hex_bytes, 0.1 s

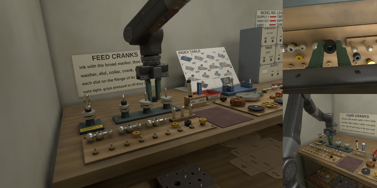R 34 163 636, 0 100 -1, 93 0 37, 23. Camera 1129, -2 22 97, 100 8 0

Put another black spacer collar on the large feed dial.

901812799800800800DFE
